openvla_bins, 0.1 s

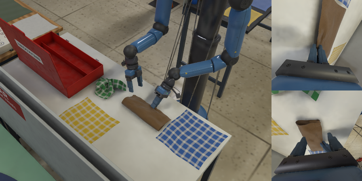R 0 -20 1694, 14 88 45, 66 -42 63, 72. L 108 90 1688, -52 83 23, -49 -6 -87, 8. Base. Camera 1305, 3 -69 -72

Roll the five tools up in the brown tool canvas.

128 128 128 128 128 128 195 128 127 128 128 128 128 15 128 128 128
